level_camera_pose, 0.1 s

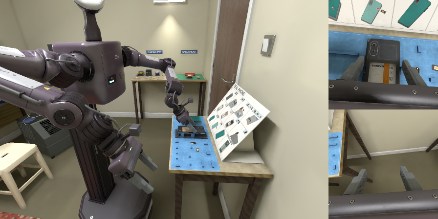R -45 369 332, 64 76 -7, -10 0 -99, 68. L 166 485 796, 63 77 -5, -8 0 -100, 78. Base. Camera 535, -1 42 91, 100 2 0
R489592333564576493490500401068 L541621449563577495492500400078 B500500500

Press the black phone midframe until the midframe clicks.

L539620449
